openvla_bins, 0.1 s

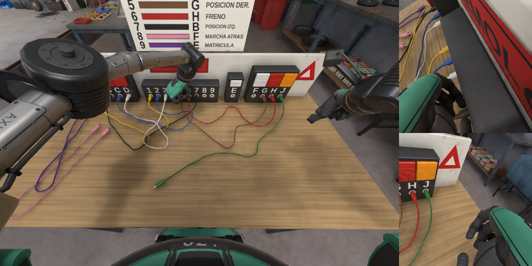R 349 -51 436, -16 43 89, 77 -51 39, 13, tips 17 27 106, 17 67 108, 6 43 74, -10 40 66, -21 39 60. L -81 -149 644, 23 45 87, 96 -22 -14, 7, tips 15 -31 105, 18 -63 108, 6 -44 64, -10 -43 56, -22 -41 51. Base. Head 0 46. Camera 451, 0 -61 -79

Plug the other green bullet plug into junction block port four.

128 128 128 128 128 128 34 128 128 128 128 128 128 128 128 128 128 128 128 128 128 128 127 127 122 128 127 127 18 128 128 128 128 128 128 128 128 130 128 129 129 128 129 130 128 128 128 128 128
